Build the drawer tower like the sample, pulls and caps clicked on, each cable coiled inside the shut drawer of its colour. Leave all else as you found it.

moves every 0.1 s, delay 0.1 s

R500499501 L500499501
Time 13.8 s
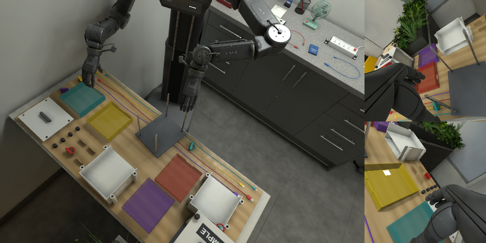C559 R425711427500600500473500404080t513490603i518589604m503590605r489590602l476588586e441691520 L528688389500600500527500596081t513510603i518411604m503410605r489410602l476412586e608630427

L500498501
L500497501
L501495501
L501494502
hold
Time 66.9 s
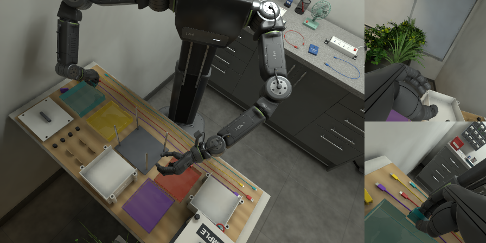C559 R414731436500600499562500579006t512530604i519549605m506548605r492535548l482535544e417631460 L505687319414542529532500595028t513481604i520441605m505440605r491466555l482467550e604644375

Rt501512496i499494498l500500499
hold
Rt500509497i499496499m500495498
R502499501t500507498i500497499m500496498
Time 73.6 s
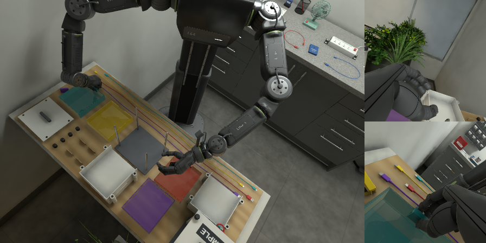C559 R415741435499600501560500580003t513530604i522546604m506546602r492536547l481535543e419637452 L506687319414542529533500595028t513481604i520441605m505440605r491466555l482467550e603644375

hold
R499512500
R500510500
R500506500
R501503501
R501500501
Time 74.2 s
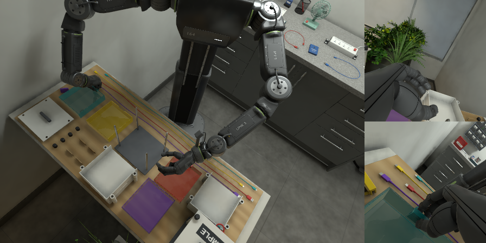C559 R415741435499600501560500580003t513531604i523547604m506547603r492536547l481535543e419637452 L506687319414542530533500595028t513481604i520441605m505440605r491466555l482467550e603644375

R501499501t503528486i495489495m498488494
Rt501510497i498496499m499496498
Rt501500500i501500500m501500500
Rt502499500i501501500m503501500
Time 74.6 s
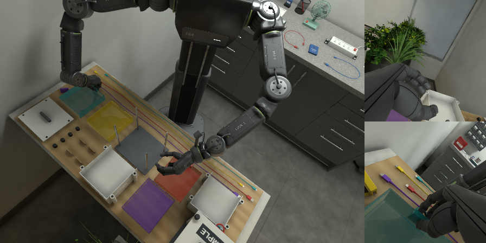C559 R415741435499600501560500580005t512530604i521547605m503547603r492536547l481535543e419636453 L505687319414543529532500595028t513481604i520441605m505440605r491466555l482467550e604644375

R502500501t501499500i501502500m502502500
Rt500499500i501502500m501503500
Rt500497500i501504500m501504500
Rt500497499m500504500
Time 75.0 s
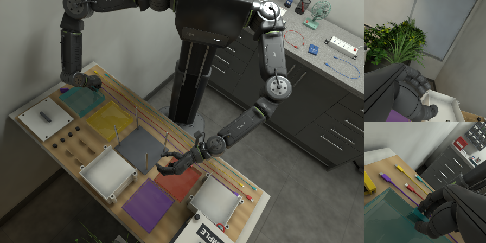C559 R415741435499600501560500580010t513527604i523549604m506550603r492536547l481535543e419636453 L505687319414542529532500595028t513481604i520441605m505440605r491466555l482467550e604644375

Rm500504500
Ri501504500
Rt500497500i501507500m500506501r500500501l500500501
R501496501t500497501i500509501m500508502r500500503l501498503
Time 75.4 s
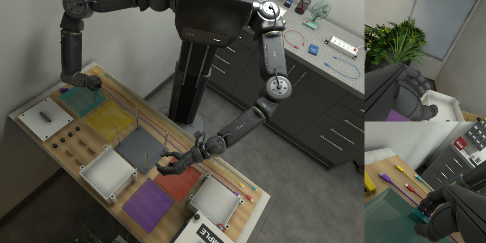C559 R415741435499600501560500580014t513525604i523551604m506552603r492536547l481535543e419636453 L505687319414542529532500595028t513481604i520441605m505440605r491466555l482467550e604644375

R501491501i499509502m499509503r500499504l500499503
R501485501i497506502r500498506l501498504
R501480501i497499500m499499500l500499503
R501478501i498496500m500496500l501499503
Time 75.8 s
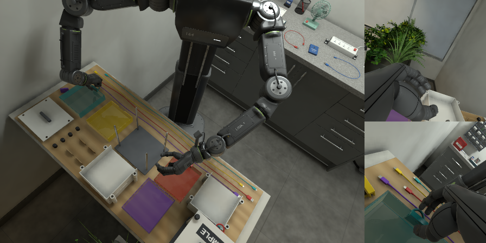C559 R415737435499600501560500580026t512522604i521561606m505561605r492534553l482533547e418635455 L505687319414542530533500595028t513481604i520441605m505440605r491466555l482467550e604644375

R501481501r500500502
R501487501
Rl500500501
hold
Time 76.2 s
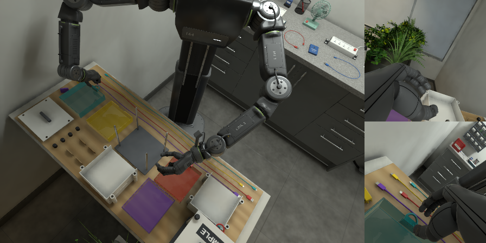C559 R415732436499600501560500580022t513522605i520557605m505557605r492534555l482533549e417631459 L505687319414542530533500595028t513481604i520441605m505440605r491466555l482467550e604644375

R502499500
hold
hold
hold
R500499502500504501500
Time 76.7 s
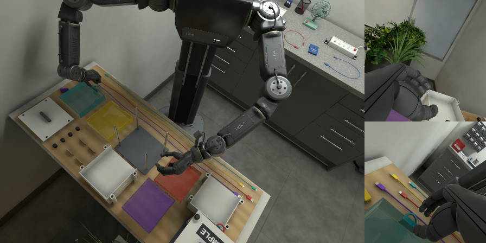C559 R415731435499600501560500580022t513522605i520557605m505557605r492534555l482533550e417631460 L505687319414542530532500595028t513481604i520441605m505440605r491466555l482467550e604644375

R499499502499509501500
R497499504498518502500
R495499506497527503500
R493499508497535505500
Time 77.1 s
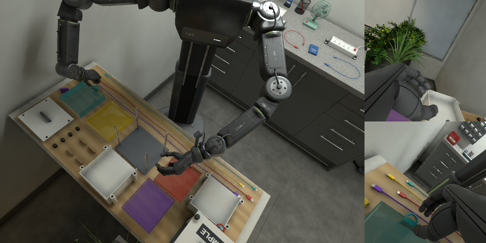C559 R414731436497600500574503568022t513522605i520557605m505557605r492534555l482533550e417630462 L505687319414542530532500595028t513481604i520441605m505440605r491466555l482467550e604644375

R493498508497541506500
R492498508497543507500
R492498508498544507500
R492498508499545507500
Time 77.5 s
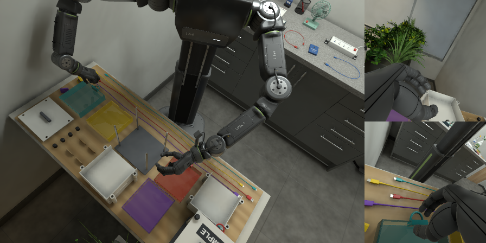C559 R411731439489599500597511522022t513522605i520557605m505557605r492534555l482533550e417627470 L505687319414542529532500595028t513481604i520441605m505440605r491466555l482467550e604644375

R492498507500545507500
R491498507501545507500
R491498507502545507500e504492519
R491498507503545507500e504492518
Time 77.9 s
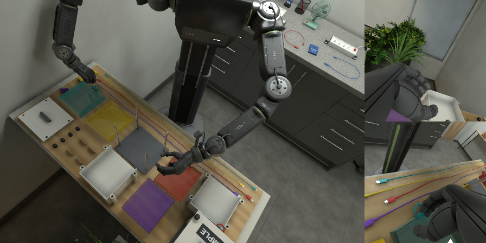C559 R407731441483598508595518475022t513522605i520557605m505557605r492534555l482533550e418625475 L505687319414542530533500595028t513481604i520441605m505440605r491466555l482467550e604644375

R491498506504544507500e504494516
R491498506504544506500e503494514
R490499506505545505500
R490499506506545504500
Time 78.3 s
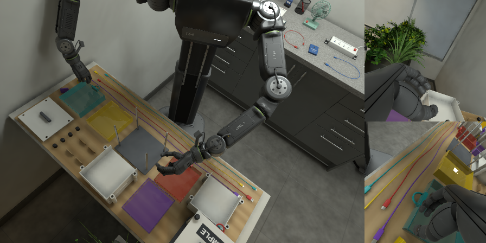C559 R403730443484596523566528430022t513522605i520557605m505557605r492534555l482533550e419622481 L505687319414542530533500595028t513481604i520441605m505440605r491466555l482467550e604644375

R490499507506545503500
R489498507506545502500
R489498507507545501500
R489498507507545501500
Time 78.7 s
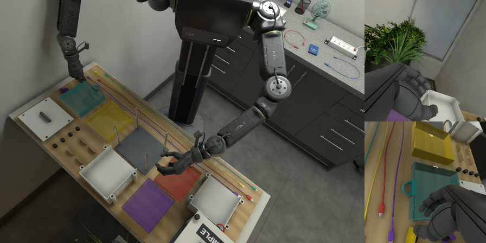C559 R399730446500593537513537408022t513522605i520557605m505557605r492534555l482533550e419619483 L505687319414542530533500595028t513481604i520441605m505440605r491466555l482467550e604644375

R489499507507545500500
R488500507507545499500
R488500508506545498500
R488501508506544497500
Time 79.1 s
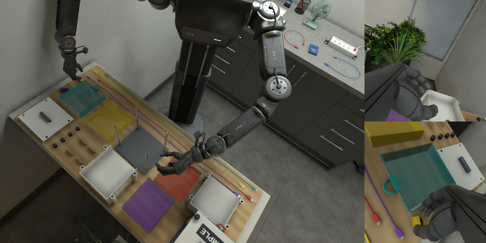C559 R396730448519590540470544415022t513522605i520557605m505557605r492534555l482533550e419617481 L505687319414542529532500595028t513481604i520441605m505440605r491466555l482467550e604644375

R489501509505541496500
R491501507504534497500
R494501506503526497500
R497501504502516498500
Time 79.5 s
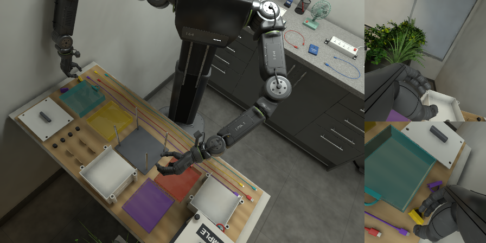C559 R393731450540586530437550441022t513522605i520557605m505557605r492534555l482533550e418618479 L505687319414542529532500595028t513481604i520441605m505440605r491466555l482467550e604644375

hold
R501499501500503500500
R501499501
hold
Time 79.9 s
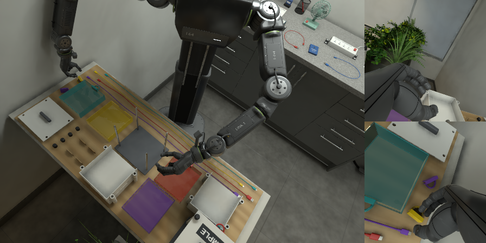C559 R392731451545585527432552448022t513522605i520557605m505557605r492534555l482533550e418619478 L505687319414542529532500595028t513481604i520441605m505440605r491466555l482467550e604644375

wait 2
R501503501501499501500
R501508501502499502500
R500516500502498504500
R500522501503498505500
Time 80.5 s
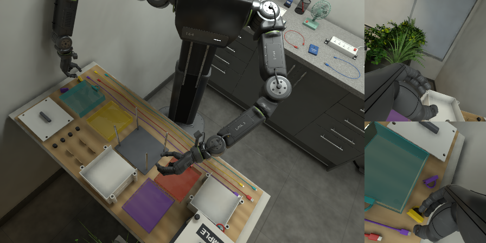C559 R392732451544585528432552448022t513522605i520557605m505557605r492534555l482533550e418619478 L505687319414542529532500595028t513481604i520441605m505440605r491466555l482467550e604644375

R501525501503498504500
R502523502503499503500
R502517502
R502510503
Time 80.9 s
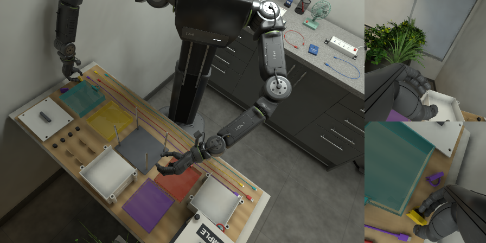C559 R392740451539586532431551449022t513522605i520557605m505557605r492534555l482533550e417626474 L505687319414542530532500595028t513481604i520441605m505440605r491466555l482467550e604644375

hold
hold
R502500501
Rt500505500i500495500m500495500
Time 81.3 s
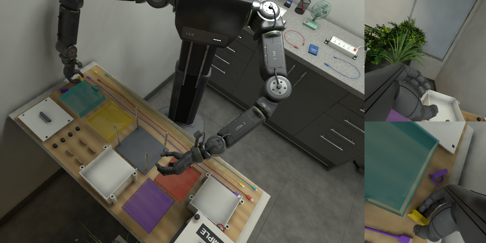C559 R392743451538586532430550449022t513522605i520557605m505557605r492534555l482533550e417628473 L506687319414542529532500595028t513481604i520441605m505440605r491466555l482467550e604644375

hold
Rt500505500i500494500m500495500
Rt500505500i500495500m500496500
Rt500505499i500497499m500498499
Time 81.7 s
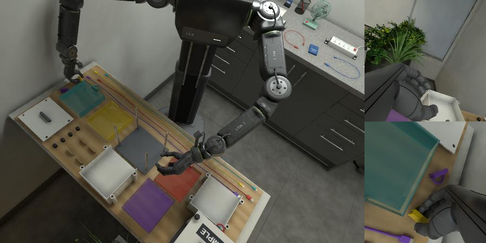C559 R392743452538586533430550449013t513526605i520552606m505552605r492534555l482533550e417628473 L505687319414542530532500595028t513481604i520441605m505440605r491466555l482467550e604644375

Rt502516494i499492497m500492497r500500498l500500498
Rt503525489i498488495m499488494l501500498
Rt503522490r500500497
Rt502521491l501500498
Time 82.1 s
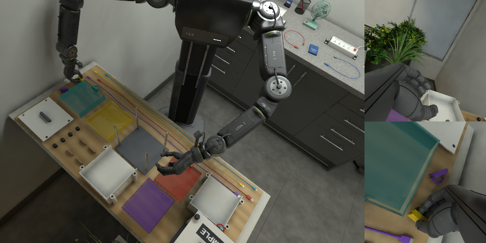C559 R392743451538586532430550449005t513531604i520549605m505549605r492534554l482533549e417628473 L505687319414542529532500595028t513481604i520441605m505440605r491466555l482467550e604644375

Rt502519492m500490496r500500498
Rt502518492i498490496m500491496r500500498l500500498
Rt502516494i498492497m500493497r500500498l500500498
Rt501514495i498493498r500500498
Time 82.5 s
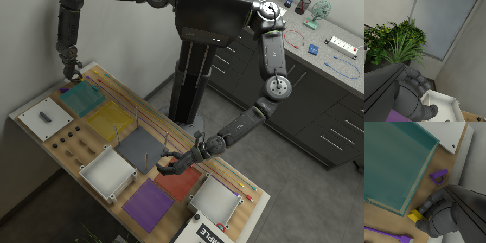C559 R392743451538586532430550449005t513531604i520548605m506548605r492534552l483533547e417628473 L505687319414542530532500595028t513481604i520441605m505440605r491466555l482467550e604644375

Rt501513496i498494498m499494498r500500498l500501498
R501498501t501511496i499494498m499495498r500500498
R501495501t501510496i499495498m500496498r500501498
R502488500500499501500t501509497i500496498m500496498l500501499
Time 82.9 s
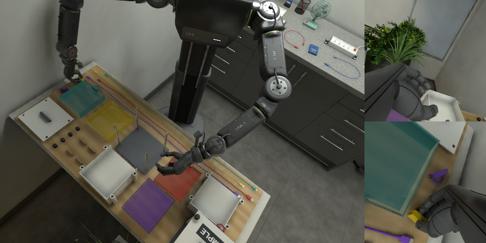C559 R392743451538586532430550449006t513530604i519548605m505549605r492534549l482534544e417628473 L505687319414542530532500595028t513481604i520441605m505440605r491466555l482467550e604644375

R504480499499496501500t501508497
R508473496499490501500t501511496i499494498m499494497r499501499
R514470492498483501500t501514495i498492498m499492497l500501499
R520472487497474502500t502516494i498491497m500491496
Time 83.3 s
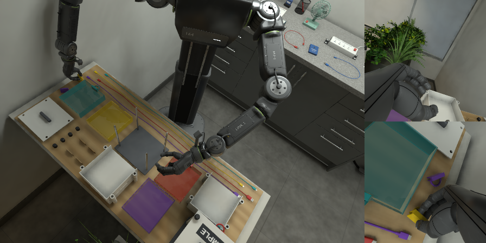C559 R393736451535587535434549443006t513531604i520549605m505549605r492535548l482535543e418620477 L505687319414542530533500595028t513481604i520441605m505440605r491466555l482467550e604644375

R526479483496465503500t502517494r500501499
R530487480495459503500t502515494m500492496
R532494479495456502500t501514495i499492497m499493496
R533498479495456501500t501512496i499493498m499494497
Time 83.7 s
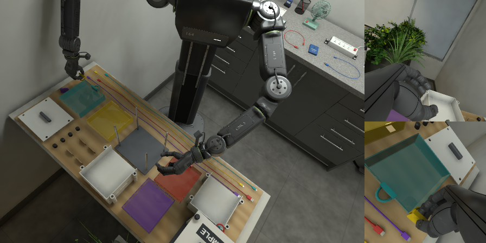C559 R400730446518589541457545422005t513531604i519549605m506549605r491536547l482535542e418615479 L506687319414542530533500595028t513481604i520441605m505440605r491466555l482467550e604644375

R533499480494456500500t501510496i499494497
R533500480494456499500t501509497i499494498m499495498
R533500481494455498500i500495498
R532500480494455498500t501511496i499494498m500495497
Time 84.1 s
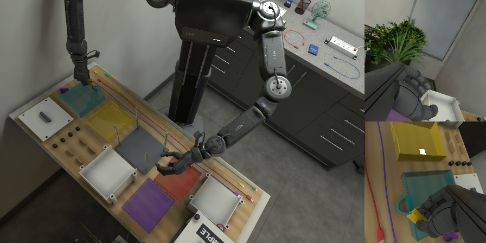C559 R410730438495592539504539408005t513530604i519549605m505549605r491536547l482535542e418616478 L505687319414542530533500595028t513481604i520441605m505440605r491466555l482467550e604644375

R531500481494455497500t501512496m500494497
R531500481495455496500i499493498m500493497
R531500481495455495500t501513495i499492497
R530500480496454495500
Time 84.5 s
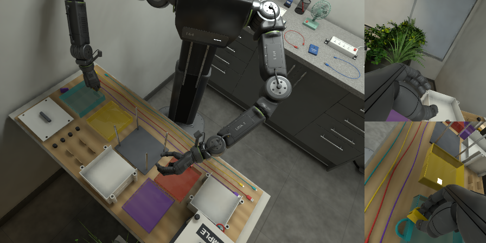C559 R420730431480595526553532422005t513531604i520549605m505549605r491536547l482535542e418619477 L505687319414542529532500595028t513481604i520441605m505440605r491466555l482467550e604644375

R530500481496454495500
R529500481497455495500t501512496i499493498
R529499481498455494500
R528499480499455494500
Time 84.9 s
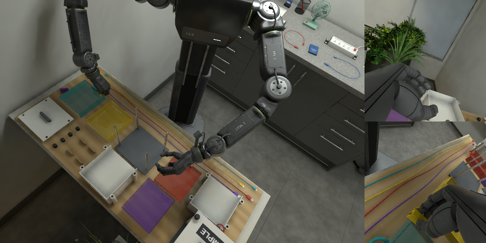C559 R430731423477597509589525461005t513531604i520548605m505549605r491536547l482535542e417624472 L505687319414542529532500595028t513481604i520441605m505440605r491466555l482467550e604644375

R528500480500455494500t501511497i499494498
R528500481501455494500t501510497i499495498m499494497e502523468
R528500480502455494500t501509497m499495497
R527500479502456495500t500507498i499496499m500496498
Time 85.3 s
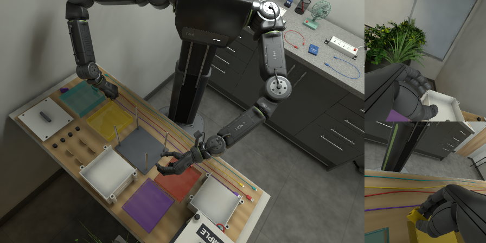C559 R442731415484599496596516521005t512530604i520548605m505549605r491536547l482535542e418634460 L505687319414542529532500595028t513481604i520441605m505440605r491466555l482467550e604644375

R527500480503457495500t500506498
R525500482503461496500
R521499485503468497500i499497498l500500501
R515499490502477499500m499497499r500500501
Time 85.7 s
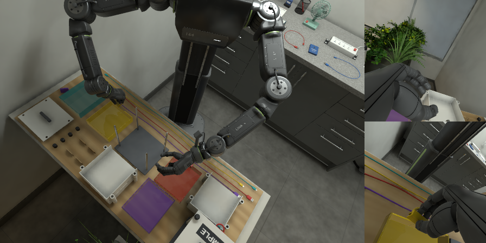C559 R451731408493600493574510567006t512529604i520548606m506549605r491536547l482535542e421642448 L505687319414542529532500595028t513481604i520441605m505440605r491466555l482467550e604644375

R509499494502486500500t501506499
R505500498501493500500t501509498i499496499m499495498
Rt502513496i499494498m500493497
Rt501512496r500500499
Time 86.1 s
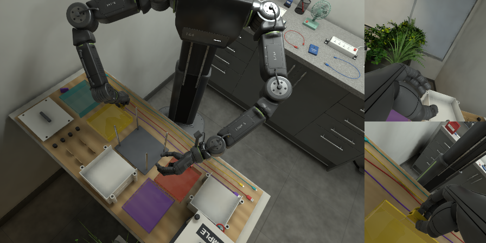C559 R454731405495600494562507578006t512530604i520549605m505549605r491536548l481535543e423644444 L505687319414542529532500595028t513481604i520441605m505440605r491466555l482467550e604644375

Rt501510496m500494497
Rt501508498i499495499m500495498
Rt500507498
R501499501500500499500
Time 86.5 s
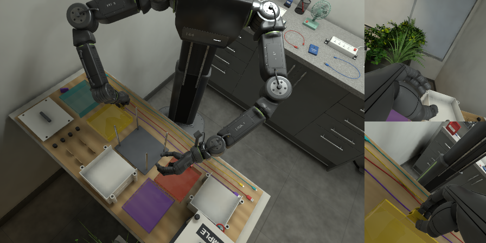C559 R454731405495600494561507579006t513530604i520549605m506549605r492536547l481535543e423644444 L505687319414542529532500595028t513481604i520441605m505440605r491466555l482467550e604644375

R501499501499500498500t500506498i500496499m499496498
R499500502498500496500t500505499i500498499m499497499r500500501l501499501
R498501502497500493500t500503499m499498499r500499502
R497502502497500490500i500499499r500499503l501499502
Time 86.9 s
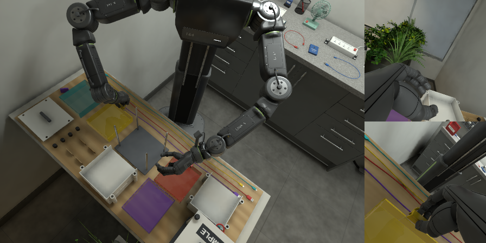C559 R454731405498600493562507579006t512529605i520548606m505548605r492536547l482535543e422644445 L505687319414542530532500595028t513481604i520441605m505440605r491466555l482467550e604644375

R497503502496500489500t500502499m500499499r500499503l500499502
R497503502496501490500t501503499r500499503l500499502
R499503502497501492500t501507498i499497499m500497499r500500501
R501503502t501511497i499495499m500495498r500500499l500500499
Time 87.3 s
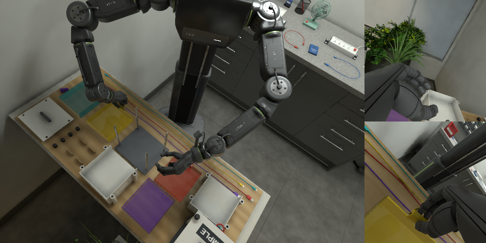C559 R453732406510599489562502578007t512528604i520549605m505549605r492535551l482534546e422644447 L505687319414542530532500595028t513481604i520441605m505440605r491466555l482467550e604644375

R503503502499500498500t501514495i499493498m500493497r500500498
R503503502t501513496r500500498l501501498
Rt501511497i499494498r500500498l501501498
R502502501t501509498i499495499m499495498r500501498
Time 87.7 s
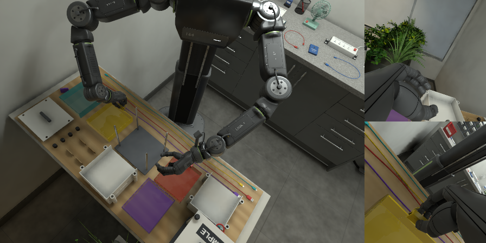C559 R453734406514598488563501578005t513530604i520548605m505549605r492535550l482534545e422644448 L505687319414542530532500595028t513481604i520441605m505440605r491466555l482467550e604644375

Rt501507498i499496499l500501499
Rt501506498i499497499m500497499
Rt501504499i499498499r500500501l500500501
Rt500503499m500498499r500500502l500499502
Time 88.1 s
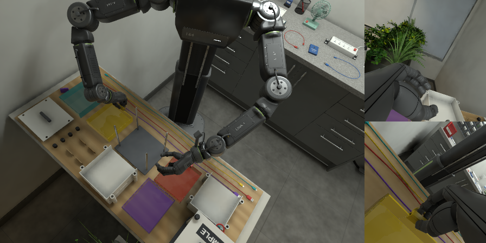C559 R453735406514598488563501578006t513529605i520548606m505549605r492535548l482535543e422645447 L505687319414542530532500595028t513481604i520441605m505440605r491466555l482467550e604644375

Rt500502499i499499499r500499503
Rm500499499r500499503l500499502
Ri500499500l500499502
Rt501507498i500497499m500497499
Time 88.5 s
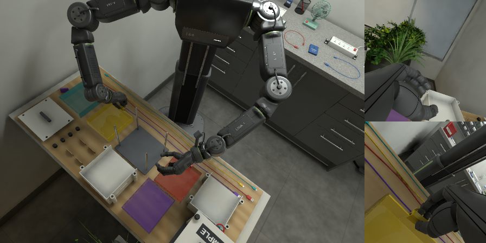C559 R453735406514598488563501578007t512528604i520548605m505549605r492534551l482534546e422645447 L505687319414542530532500595028t513481604i520441605m505440605r491466555l482467550e604644375

R501498501t501511497i499495499m500495498r500500499l501500500
R501496501t501513496i499494498m499494497r500500498l501501498
R502495501t501511496
R502495501t501509497i499495498m499495498r500500498
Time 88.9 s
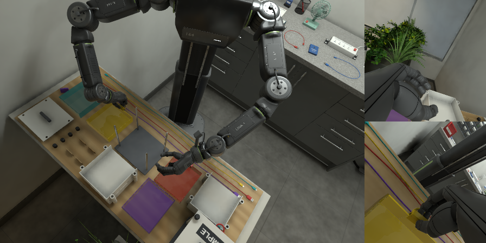C559 R453734406514598488563501578006t513530604i520548606m505549605r492534551l482534546e422645448 L505687319414542530532500595028t513481604i520441605m505440605r491466555l482467550e604644375

R502495501t501508498r500500498l500500498
Ri499496499m500496499
Rt501508498r499501499l500501499
Rt501507498
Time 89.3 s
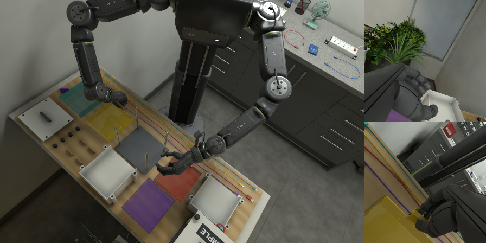C559 R454733406514598488563501578006t512530604i520548606m505548605r492534548l482534543e422644448 L505687319414542530532500595028t513481604i520441605m505440605r491466555l482467550e604644375

Rt501505499i500497499m500497499
Rt500504499i500498499r500500501l500500501
Rt500503499m500498499r500500502l500499502
R501499501t500502499i500499499m500499499r500499503l500499503
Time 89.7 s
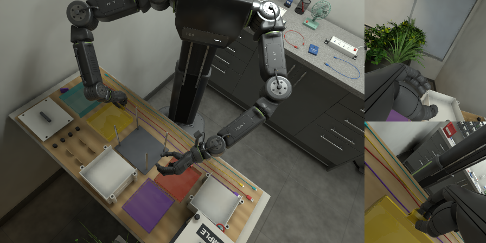C559 R454733406514598488563501578007t513529605i520548606m505548605r491535549l482535544e422644448 L505687319414542530532500595028t513481604i520441605m505440605r491466555l482467550e604644375

R500499501500500501500r500499503
R499499500501500502500i500499500l501499502
R499499500501500504500t501506499i499497500m500497499
R499499500501500505500t501511497i499495499m500495498r500501499l501500499
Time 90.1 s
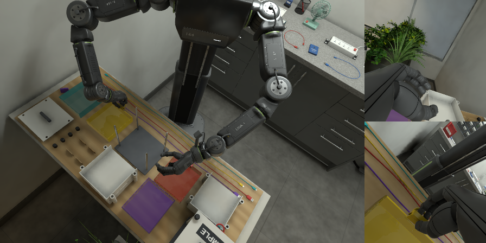C559 R453733406513598488563501578007t513528604i520549605m505549605r491534552l482534547e422644448 L505687319414542530532500595028t513481604i520441605m505440605r491466555l482467550e604644375

R500499501501500505500t501511497i499494498r500500498
R500500501501500504500t501508497i499496498m500496498r500500498l500500498
R501501501t500506498m500497498r500500498l500500498
R502502501t500504499i500498499m500498499r500501499l500501499
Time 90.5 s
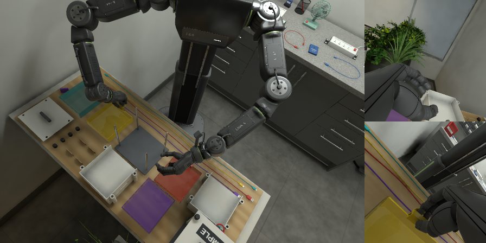C559 R453733406508599489563503578006t513530604i520548605m505548605r492534550l482534546e422644447 L505687319414542530532500595028t513481604i520441605m505440605r491466555l482467550e604644375

R503502501
R503502501t501508498i500496499m500496499
R502502501
Rt501507498i499497499r500500499
